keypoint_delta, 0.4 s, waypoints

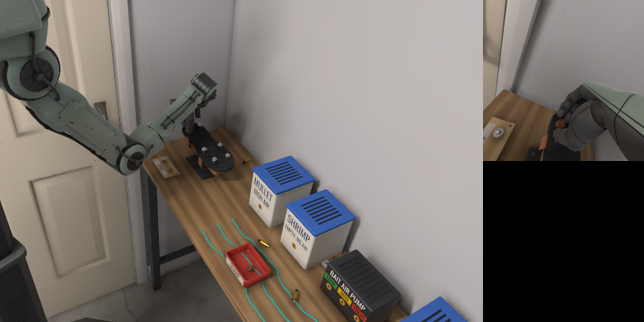R -116 892 1322, 0 100 -1, -30 0 95, 23, tips 20 35 148, 31 77 150, 8 77 150, -13 49 77. Base. Camera 1014, 6 62 79, 100 -9 0

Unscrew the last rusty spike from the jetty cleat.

R498498499476500506524500498t500500500i500500500m500500500r500500502 B500500500
